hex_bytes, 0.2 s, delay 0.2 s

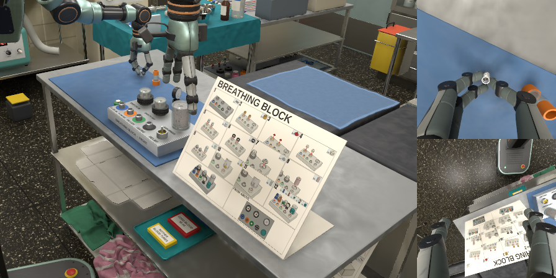R -33 372 817, 0 100 0, -33 0 94, 126, tips 0 -75 146, 12 74 147, -12 74 147. L -238 703 1714, 0 100 0, 87 0 -49, 3, tips 0 12 144, 12 -13 147, -12 -4 145. Base. Camera 736, 3 51 86, 100 -6 0

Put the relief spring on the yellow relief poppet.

8008008008008008000008008008008008008008008008007FE805693800800800FFF800800800800800800800800800800800800
